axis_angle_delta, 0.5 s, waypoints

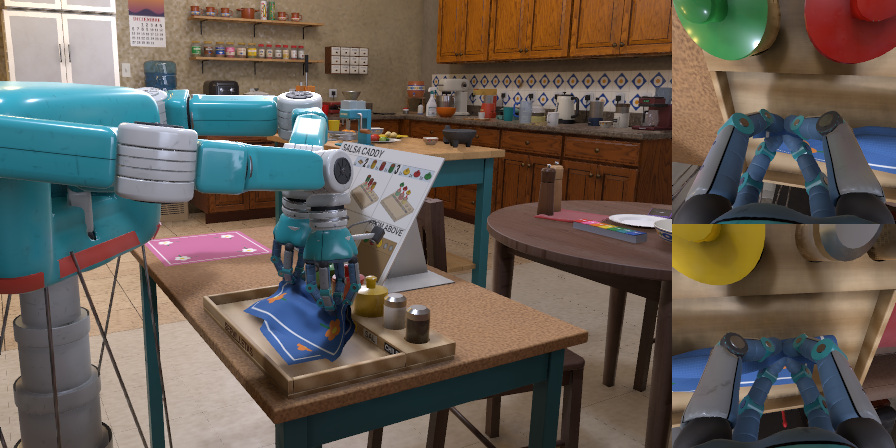R 526 3 842, 11 -11 -99, -5 -99 10, 5, tips 0 -12 120, 8 0 121, 0 7 121, -5 0 119. L 419 123 844, -12 12 -99, 99 -4 -12, 3, tips 0 9 120, 9 0 120, 0 -8 120, -6 0 119. Base. Camera 762 -905 1183, -24 95 -21, 97 25 1

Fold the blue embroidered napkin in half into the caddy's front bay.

right position: -1.8 -1.6 2.5; rotation: 0.01 -0.01 -1.00 4.2; gripper: 0.0; thumb: 0.0 1.4 -0.8; index: -2.6 0.0 -2.0; middle: 0.0 -2.7 -2.0; ring: 2.1 0.0 -1.6
left position: -0.9 -0.9 1.2; rotation: 0.00 0.01 -1.00 4.1; gripper: 0.0; thumb: 0.0 -1.5 -1.0; index: -2.4 0.0 -1.8; middle: 0.0 2.4 -1.8; ring: 2.0 0.0 -1.5
base: 0.0 0.0 0.0
